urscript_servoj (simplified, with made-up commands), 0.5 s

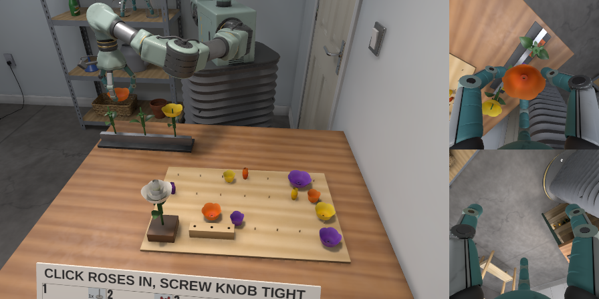R joints -1 136 7 108 -73 97 78, 348 -400 343, 0 0 -100, 0 100 0, 142, tips 0 -82 147, 71 41 147, -71 41 147. L joints 97 45 -78 95 -134 135 -46, 508 265 218, 0 0 -100, 68 -73 0, 66, tips 0 40 146, 36 -20 146, -35 -21 146. Torso joints 312. Base. Camera 492 1307 672, -28 -76 -58, -94 34 0
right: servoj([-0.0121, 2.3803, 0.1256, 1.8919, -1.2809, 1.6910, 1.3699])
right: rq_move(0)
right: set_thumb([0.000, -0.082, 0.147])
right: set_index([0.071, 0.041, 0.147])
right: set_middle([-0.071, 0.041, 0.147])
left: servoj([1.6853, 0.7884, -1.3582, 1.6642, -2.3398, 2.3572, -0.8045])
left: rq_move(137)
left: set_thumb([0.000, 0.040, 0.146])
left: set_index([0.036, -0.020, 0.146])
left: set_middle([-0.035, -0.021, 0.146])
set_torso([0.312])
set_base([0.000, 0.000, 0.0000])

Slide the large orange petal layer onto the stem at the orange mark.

right: servoj([-0.0105, 2.3794, 0.1248, 1.8923, -1.2809, 1.6915, 1.3695])
left: servoj([1.6769, 0.7145, -1.3621, 1.6189, -2.3380, 2.3281, -0.8083])
left: rq_move(164)
left: set_thumb([0.000, 0.038, 0.146])
left: set_index([0.033, -0.018, 0.146])
left: set_middle([-0.032, -0.019, 0.146])
set_base([0.000, 0.000, -0.0001])
